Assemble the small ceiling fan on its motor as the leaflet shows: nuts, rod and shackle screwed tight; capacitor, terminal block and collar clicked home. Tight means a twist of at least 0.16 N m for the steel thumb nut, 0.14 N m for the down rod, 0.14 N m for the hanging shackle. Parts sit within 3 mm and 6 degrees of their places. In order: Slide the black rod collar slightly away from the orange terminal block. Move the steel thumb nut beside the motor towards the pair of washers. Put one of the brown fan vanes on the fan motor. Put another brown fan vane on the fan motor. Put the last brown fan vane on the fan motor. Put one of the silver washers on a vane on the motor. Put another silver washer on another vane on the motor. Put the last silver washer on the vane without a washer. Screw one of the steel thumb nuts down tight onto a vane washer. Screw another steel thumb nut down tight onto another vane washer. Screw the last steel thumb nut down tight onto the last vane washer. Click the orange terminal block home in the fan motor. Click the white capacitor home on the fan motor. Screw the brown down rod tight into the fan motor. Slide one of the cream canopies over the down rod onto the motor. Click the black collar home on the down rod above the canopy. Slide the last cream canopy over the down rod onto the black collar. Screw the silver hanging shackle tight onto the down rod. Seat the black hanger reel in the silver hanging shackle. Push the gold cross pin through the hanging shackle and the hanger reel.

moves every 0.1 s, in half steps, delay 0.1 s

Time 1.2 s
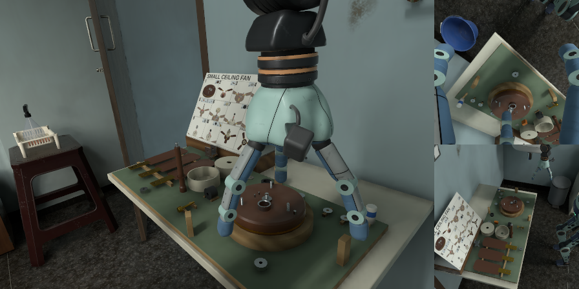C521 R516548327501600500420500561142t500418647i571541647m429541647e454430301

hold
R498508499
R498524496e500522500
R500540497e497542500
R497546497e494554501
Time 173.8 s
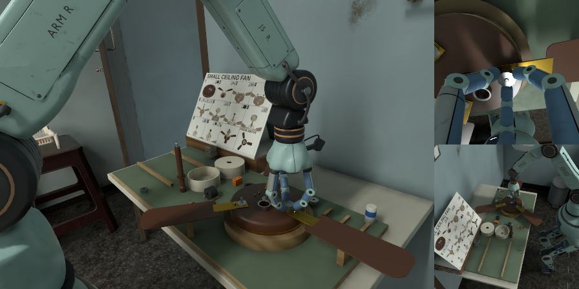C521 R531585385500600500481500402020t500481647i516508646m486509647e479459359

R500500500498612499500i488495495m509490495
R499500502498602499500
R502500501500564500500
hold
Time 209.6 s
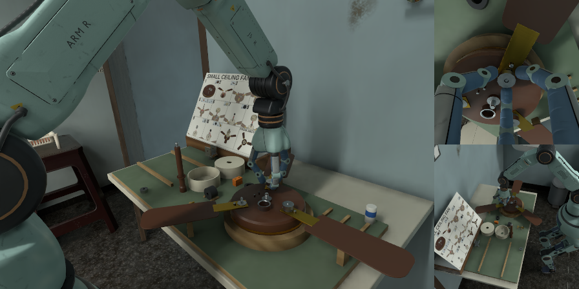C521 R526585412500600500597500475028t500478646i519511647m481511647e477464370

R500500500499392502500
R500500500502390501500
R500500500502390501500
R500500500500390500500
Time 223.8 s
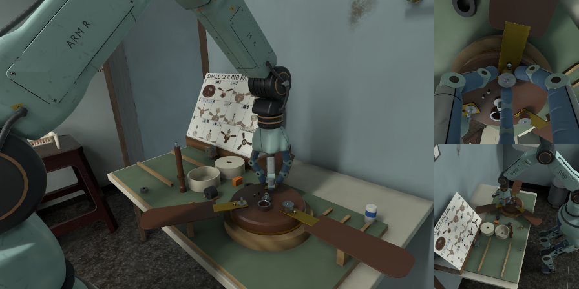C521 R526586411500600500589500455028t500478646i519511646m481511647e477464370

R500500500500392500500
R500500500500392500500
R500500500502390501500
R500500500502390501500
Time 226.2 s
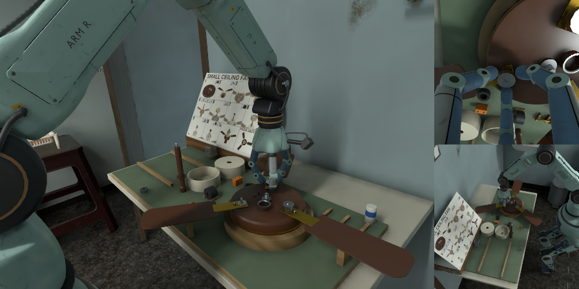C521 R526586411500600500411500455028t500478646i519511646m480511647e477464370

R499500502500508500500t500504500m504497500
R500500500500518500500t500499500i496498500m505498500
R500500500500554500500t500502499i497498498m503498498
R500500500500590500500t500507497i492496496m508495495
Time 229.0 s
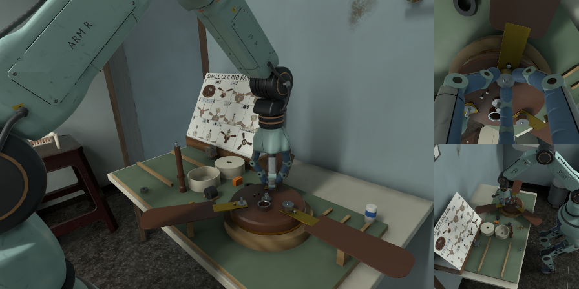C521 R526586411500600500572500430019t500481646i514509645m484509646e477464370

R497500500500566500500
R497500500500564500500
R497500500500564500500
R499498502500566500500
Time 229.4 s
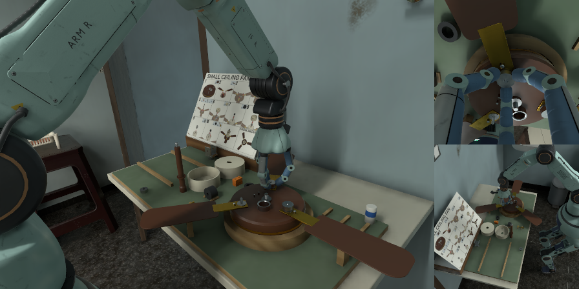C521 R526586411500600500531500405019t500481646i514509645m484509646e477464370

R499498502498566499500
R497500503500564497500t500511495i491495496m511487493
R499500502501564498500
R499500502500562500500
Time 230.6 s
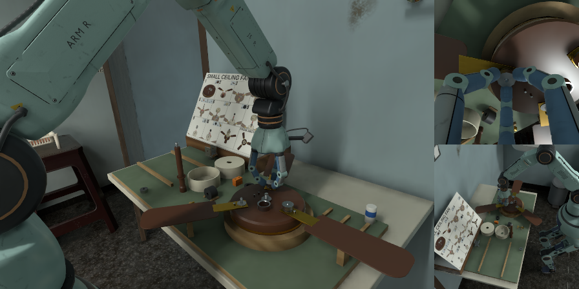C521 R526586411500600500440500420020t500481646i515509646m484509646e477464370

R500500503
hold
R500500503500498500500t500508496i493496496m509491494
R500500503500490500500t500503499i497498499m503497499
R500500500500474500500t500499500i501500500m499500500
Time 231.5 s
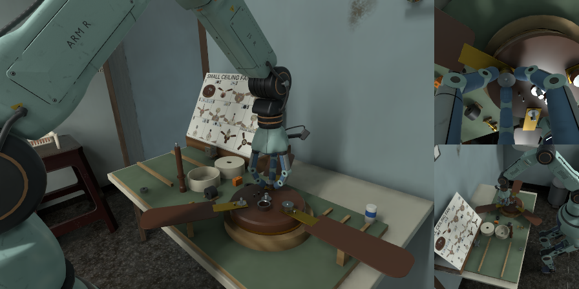C521 R526586411500600500484500401026t500479646i518511647m482510647e477464370

R500500500502400501500i501501500m499501500
R500500500500398500500i502501500
R500500500500398500500
R500500500500400500500t500499501
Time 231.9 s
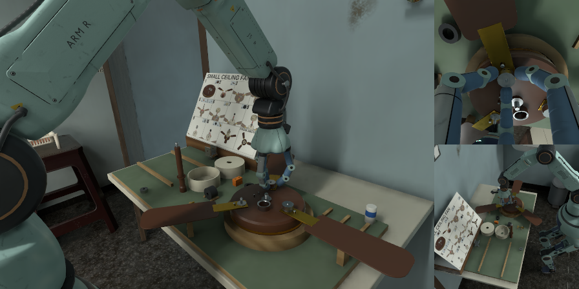C521 R526586411500600500556500417027t500478646i519511647m481511647e477464370

R500500500502400501500
R500500500500408503500
R500502500500442500500
R500504500500478500500
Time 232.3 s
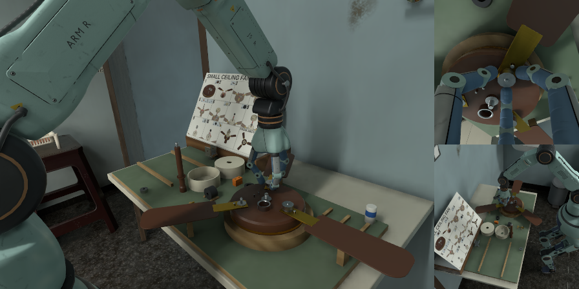C521 R526586411499600500596501472029t500477647i519512647m480511647e477464370

hold
hold
hold
R500500500500502500500t500506500i496497500m504498500
hold
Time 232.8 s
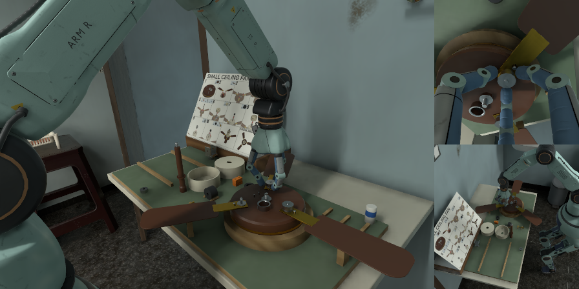C521 R526586411500600500597501477029t500477647i519512647m481511647e477465370

R502500501500504500500t500506500i496497500m505498500
R503500500500506500500t500500499i499500500m505497500
R501502498500518500500t500506497i494497497m506497497
R500502500500528500500t500514494i485492492m514492492
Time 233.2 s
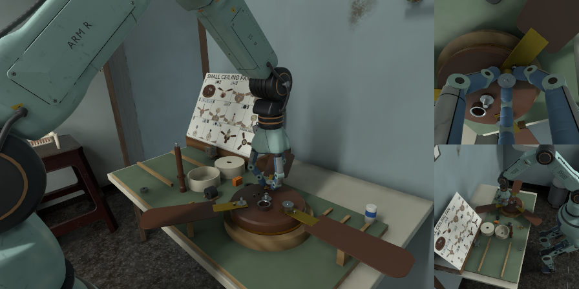C521 R526586411499600500596501472022t500480647i517510647m484509647e477465370

R500500500500534500500t500520491i479488487m520488487
R500500500498536499500
R502500501498534499500m518486488
R502500501500534500500t500514493i482493491m513487491
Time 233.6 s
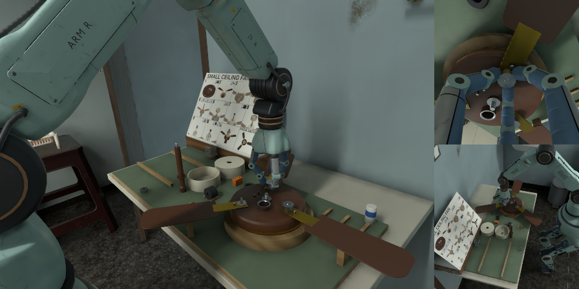C521 R526586411500600500586500449019t500483647i516508646m487511646e477465370

R500500500501534498500m513486491
R500498500501534498500t500516492i480492489m515484489
R500498500500536500500t500518491i478491488m518483487
R500500500500536500500t500520490i476490486m520482485
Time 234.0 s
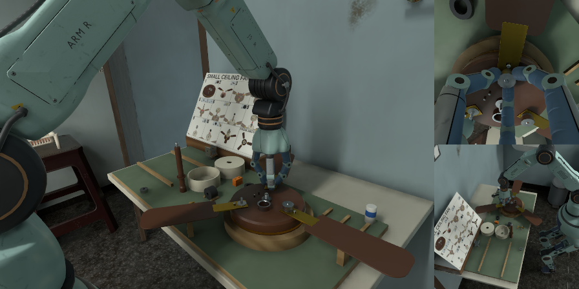C521 R526586411500600501570500429019t500482647i516508646m486511646e477464370

R500500500500534500500
R500498500500534500500m519481485
R500500500500536500500
R500500500498534499500
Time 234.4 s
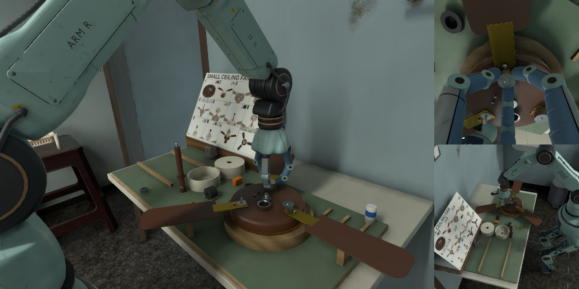C521 R526586411500600501547501412019t500483647i516507646m486511646e477464370

R500498500498526499500
R500498500500516500500
R500500500500512500500i476492486m518480485
R500500500500512500500
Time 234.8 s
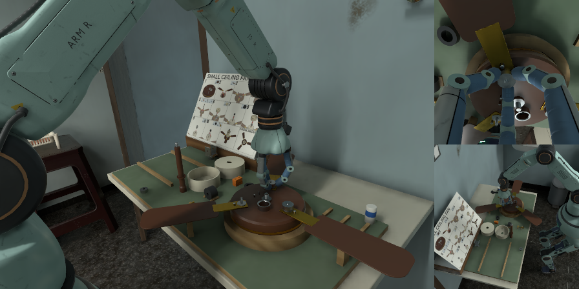C521 R526586411500600500535500406019t500482647i516507646m486511646e477464370

R500498500500512500500
R500498500500512500500t500520489i475492486m518479484
R500500500500512500500
R500500500500512500500
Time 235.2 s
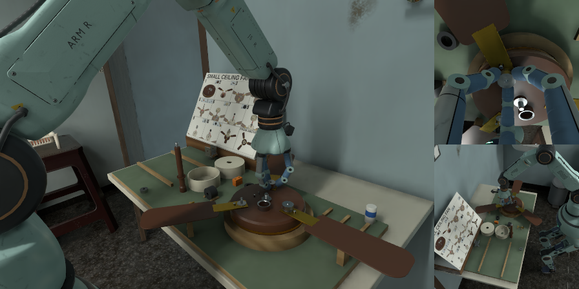C521 R526586411500600501526501403019t500483646i516507646m486510646e477464370

R500498500500514500500i475493486m518478485
R500498500500514500500
R500500500500512500500
R501500498498514499500m522486485
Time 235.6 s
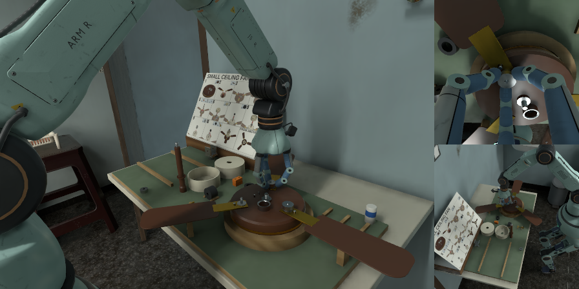C521 R526586412500600501518501402018t500484646i516508646m482503646e477465370

R501498498498522499500m523489486
R500498497500528500500
R500498497500520500500t500518490m524490485
hold
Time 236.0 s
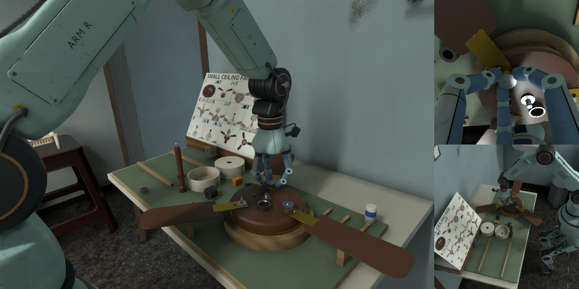C521 R526586412500600500503500400018t500484646i516507646m483504646e477464370

R500500500500496500500
Ri473493485m523489486
hold
Rt500517491m524490486
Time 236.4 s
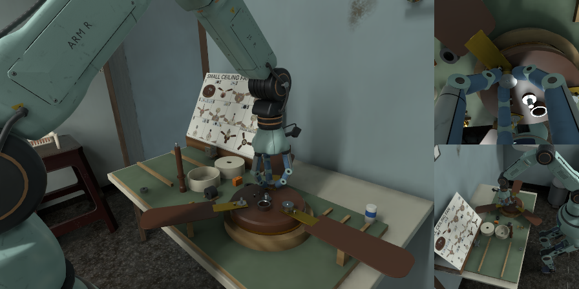C521 R526586412500600500504500400018t500484646i517508646m483505646e477465370

hold
R501500498500496500500t500510496i485495493m514495493
R501500498500486500500t500501500i498499500m501499500
R501500498500462500500t500498500i502501500m498501500
R501500496502428501500t500496500i503502500m497502500
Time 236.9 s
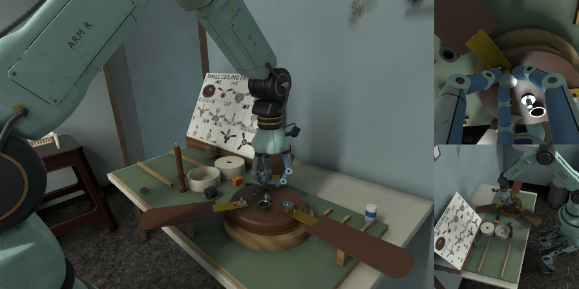C521 R526586412500600500513500401020t500483646i517508647m482505646e477465370

R501500496502404501500
R500500497500396500500t500499499
R501500498500394500500
R500500500500394500500t500501499
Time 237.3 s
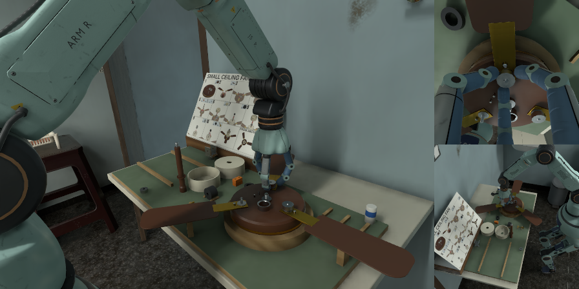C521 R526586411500600500574500433027t500479646i520510646m480507646e477464370

R500500500502414501500
R500498500500456500500
R500498500500486500500
hold
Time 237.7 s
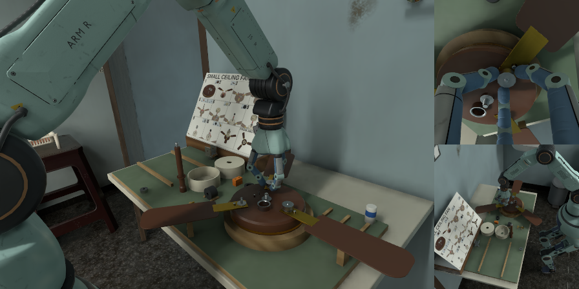C521 R526586411500600500597500476027t500479646i520510646m480507646e477464370

hold
Rt500502501i495499500m505502501
R500500503500502500500
R500500503500504500500t500503501m505501500
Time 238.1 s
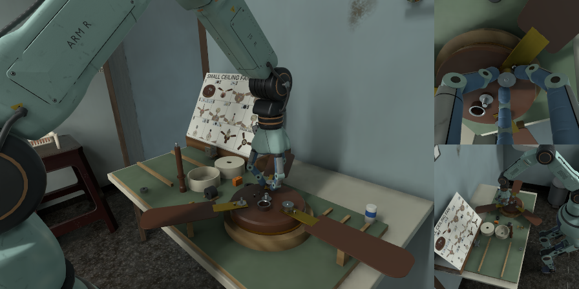C521 R526586411500600500597500476023t500480646i518510647m483508647e477464370

R500500500500508500500t500498500i500501500
R500500500500518500500t500507497i491495495m510495495
R500502500500528500500t500514493i482489489m519490489
R500500500500534500500t500520490i475486484m525486484
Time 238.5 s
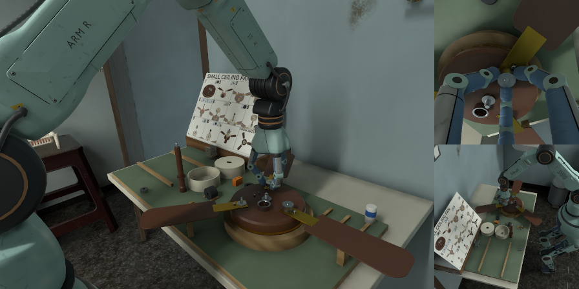C521 R526586411500600500593500464020t500482646i517509646m485509646e477464370

R500500500500534500500t500518491m523486485
R502500501500534500500
R502498501500534500500i475489486m520485486
R500498503500536500500m519484486
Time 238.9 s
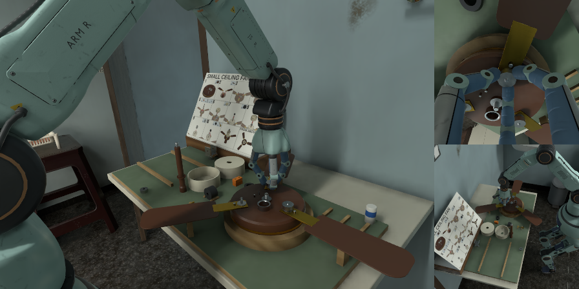C521 R526586411499600501581501441019t500482646i518507646m488511646e477464370

R502500501500534500500
R502500501500526500500i474493486m518481486
R500498500498518499500
R500498500498512499500i475496486m517479485
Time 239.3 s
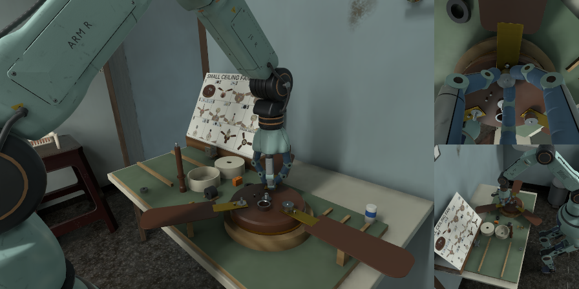C521 R526586411500600500568500426018t500482646i516504645m488512646e477465370

R500498500500512500500t500518490m517478485
R500498500500512500500i474497487m516477485
R500498500500512500500
R500498500500512500500i474499487m515475485
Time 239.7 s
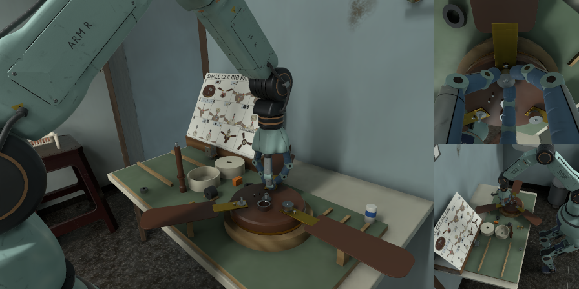C521 R526586411500600500561500421018t500482646i516504645m488512646e477465370

R500500500500500500500
Ri474500487m515474484
hold
Rm515473484
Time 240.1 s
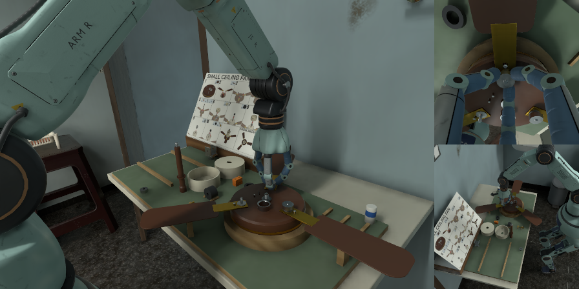C521 R526586411500600500562500422018t500482646i514507645m487511646e478465370

hold
Rt501517491i479494489m517477485
R497500500500496500500t500508497i490498496m508491495
R497500500500488500500t500499500i501500500m500501500
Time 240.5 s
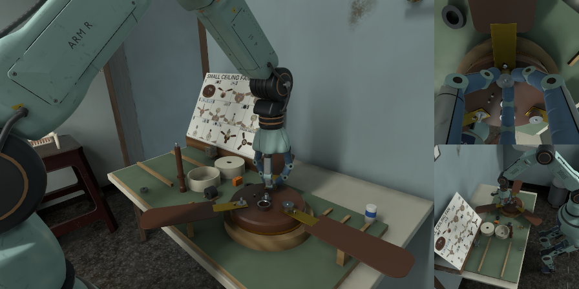C521 R526586411500600500563500423019t500481646i514508645m486511646e477465370

R498500499500488500500t500498500i502501500m498501500
Rt500496500i504502500m496502500
Rt500494500i505503500m493501500
Ri506504500m493501500
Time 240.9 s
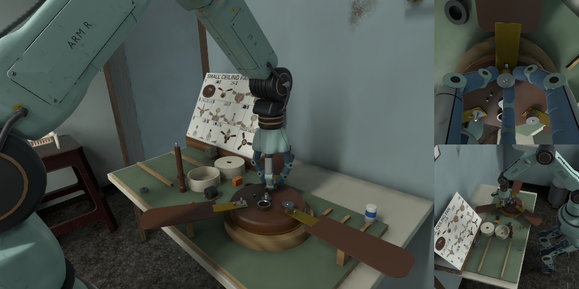C521 R526586411500600500567500426027t500477646i518509646m483513646e477465370

Rt500498500i504503500m495500500
R494482501500498500500
R486456499498494499500i500501501m499499500
R457456493498484499500
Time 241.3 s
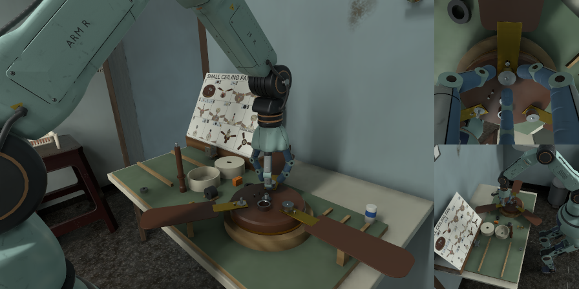C521 R525582411500600500569500428034t500475646i522512646m478513646e475462369

R418474488500472500500
R392492485502460501500
R383502483500454500500
R381508481499448502500
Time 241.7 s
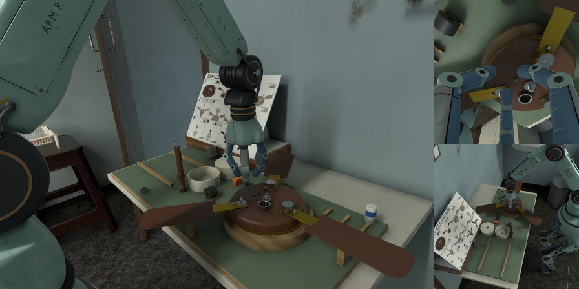C521 R504579408501600500586499449034t500475646i522513647m478513646e463452364

R380510483499444502500
R379512490500442503500
R379514500500440503500
R386518521499440502500
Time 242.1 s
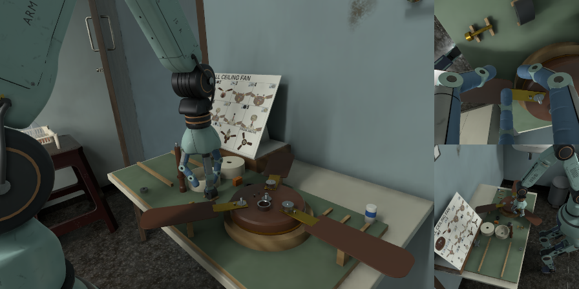C521 R475582406501600500600499495034t500475646i522513647m478513646e453448362

R391520543499438502500
R402522565500440503500
R410524577500442503500
R414524585500444503500
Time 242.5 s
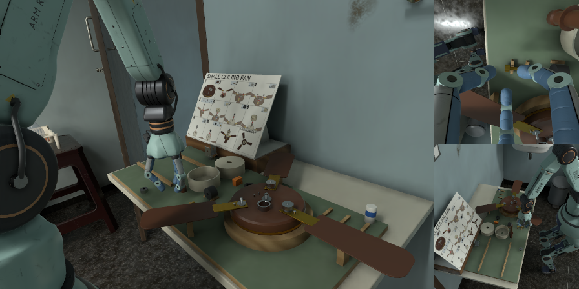C521 R456586418501600500594499535034t500475646i522513647m478513646e446451372

R415524586500448503500
R419524584502454501500
R426524576502460501500
R439520564502470501500
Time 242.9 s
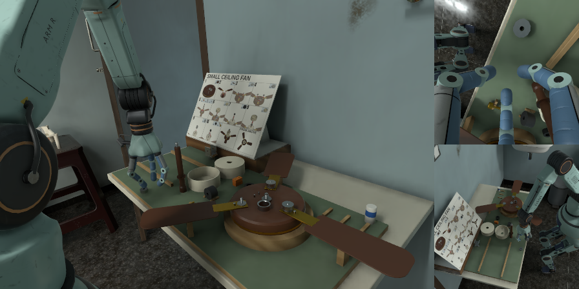C521 R436592437501600500574500567034t500475646i522513647m478513646e440458384

R453514549502480501500
R473508530502490501500
R490504512
hold
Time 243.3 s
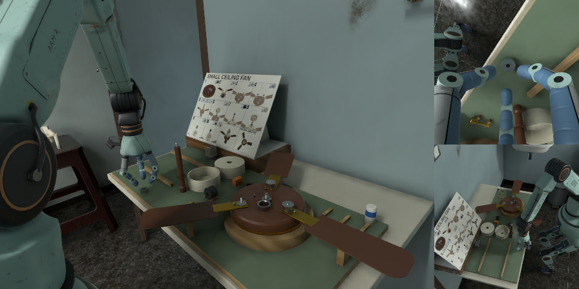C521 R431593442501600500570500572034t500475646i522513647m478513646e436462389

hold
hold
hold
R497520503
R495540503
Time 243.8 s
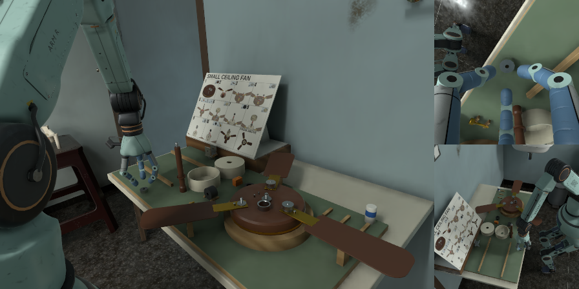C521 R431595442500600500570499572034t500475646i522513647m478513646e436463390

R495542503500498500500
R497534500
R500520500
hold
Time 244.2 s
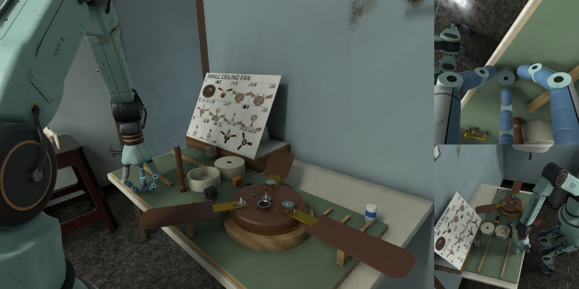C521 R430602443500600500569500572034t500475646i522513647m478513646e436467394

hold
hold
Rt500504500i495497500m504498500
hold
Rt500504500
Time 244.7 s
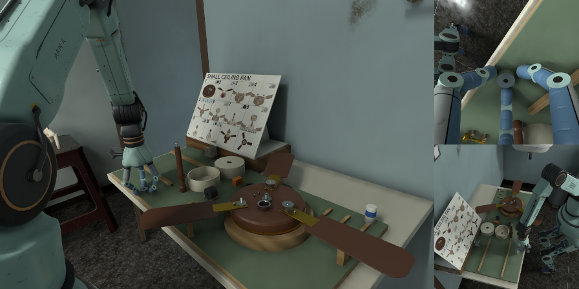C521 R431602443500600500569499572028t500478646i519511647m480511646e436467394

Rt500504500i495497499m504498500
Rt500504500i495497500m504498500
Rt500504500m504498500
Rt500501499i498499499m501499499
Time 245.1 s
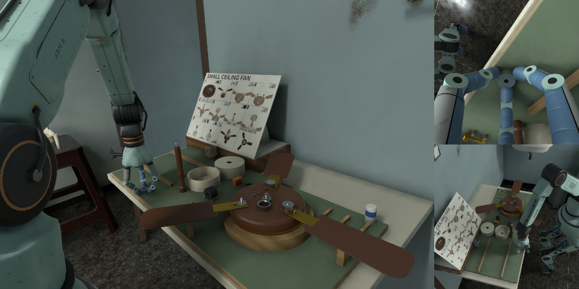C521 R431602443500600500569499572022t500480647i516509647m483510647e436467394

Rt500505498i493496496m506496497
Rt500509496i488493493m511493494
Rt500511495i486492492m514492493
Rt500508496i491494495m509495495
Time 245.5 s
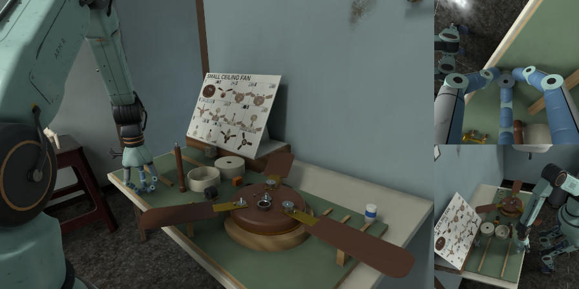C521 R431602443500600500569499572020t500481646i514508646m484509646e436467394

Rt500507497i492495496m509495496
hold
hold
R506474492500490500500
R518448481500476500500
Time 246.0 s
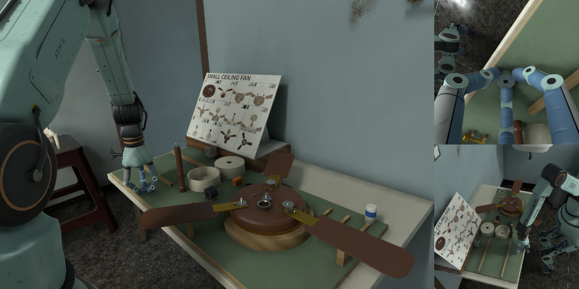C521 R431601443500600500569500573020t500481646i514509646m484509646e436466393

R540438460499458502500
R561440444499440502500
R572444432500426500500t500509496i490493494m511494494
R575450429500418500500t500510496i489493494m512493494
